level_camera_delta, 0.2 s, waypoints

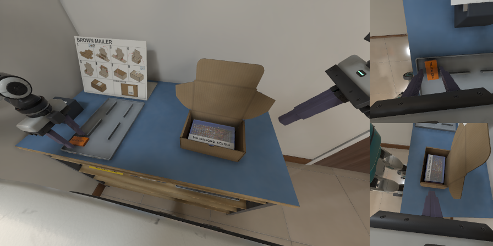R 288 264 234, -41 90 14, 28 -2 96, 0. L -465 446 284, 0 100 0, 12 0 99, 54. Base. Head 12 50. Camera 477, 0 77 64, 100 0 0

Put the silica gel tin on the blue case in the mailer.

R500500500 L500511500500500500500
